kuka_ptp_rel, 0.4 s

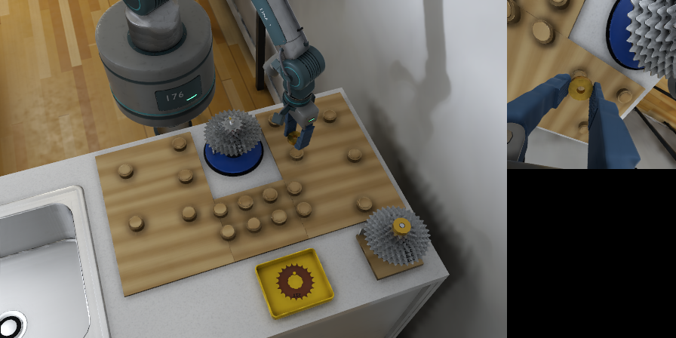R joints -20 33 107 1 43 -77, 515 175 86, -5 -1 -100, -99 -9 5, 35. Torso joints 261. Base. Camera 1186 -298 1160, -48 26 -84, 47 88 0

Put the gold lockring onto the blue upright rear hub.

PTP_REL {A1 5.21, A2 -11.41, A3 8.02, A4 -0.23, A5 3.13, A6 -4.55}
GRIP(22.1)
